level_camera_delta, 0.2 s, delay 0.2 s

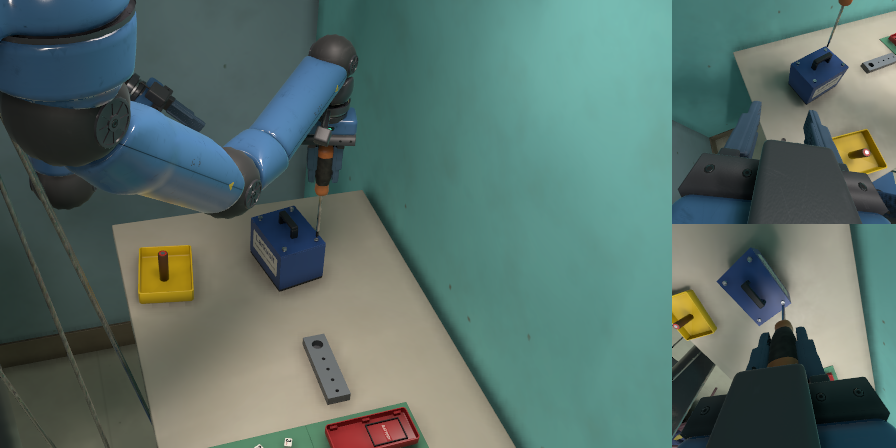R 49 827 1162, 0 100 0, 100 0 8, 30. L -204 865 1308, 82 56 -10, -19 10 -98, 55. Base. Camera 1076, 5 63 78, 100 -9 0

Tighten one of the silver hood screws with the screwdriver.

R499502501500390500470 L500500500 B500500500
